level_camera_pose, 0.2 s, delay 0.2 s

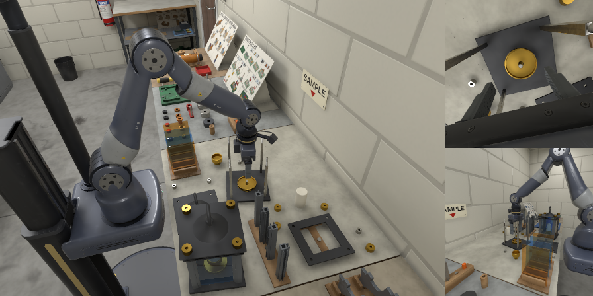R 51 700 755, 0 100 1, 3 1 -100, 82. Base. Camera 1652, -3 63 78, 100 5 0
R513675439500600501503501400082 B500500500

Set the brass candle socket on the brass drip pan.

R510668458499600499551500414082
